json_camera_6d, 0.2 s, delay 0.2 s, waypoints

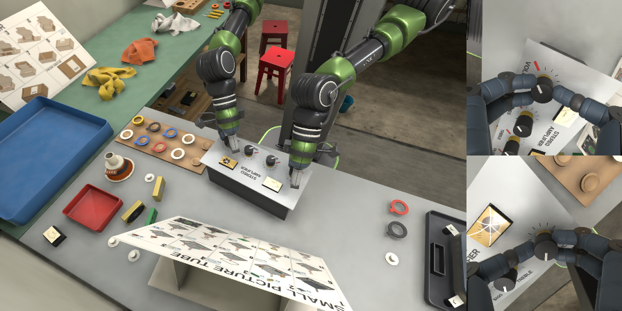R -14 -38 736, 2 54 84, -34 -79 51, 17, tips 0 -17 128, 12 17 130, -12 17 130. L 165 46 662, 5 54 84, -23 83 -51, 17, tips 0 17 129, 12 -16 130, -12 -18 131. Base. Camera 703, -4 -58 -81
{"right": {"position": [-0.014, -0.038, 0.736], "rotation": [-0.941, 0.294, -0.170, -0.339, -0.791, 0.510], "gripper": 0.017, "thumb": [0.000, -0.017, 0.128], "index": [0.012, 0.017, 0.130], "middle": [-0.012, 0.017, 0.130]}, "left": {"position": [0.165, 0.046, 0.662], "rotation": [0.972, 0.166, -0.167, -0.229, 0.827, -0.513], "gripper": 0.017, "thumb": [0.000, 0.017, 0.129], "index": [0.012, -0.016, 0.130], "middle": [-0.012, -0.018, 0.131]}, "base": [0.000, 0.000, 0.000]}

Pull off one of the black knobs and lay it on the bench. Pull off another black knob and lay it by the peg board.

{"right": {"position": [-0.015, -0.053, 0.716], "rotation": [-0.939, 0.300, -0.167, -0.343, -0.786, 0.514], "gripper": 0.000, "thumb": [0.000, 0.000, 0.119], "index": [0.012, 0.002, 0.123], "middle": [-0.012, 0.002, 0.123]}, "left": {"position": [0.164, 0.035, 0.646], "rotation": [0.972, 0.171, -0.163, -0.231, 0.826, -0.513], "gripper": 0.001, "thumb": [0.000, 0.001, 0.119], "index": [0.012, -0.003, 0.123], "middle": [-0.012, -0.004, 0.123]}, "base": [0.000, 0.001, -0.001]}
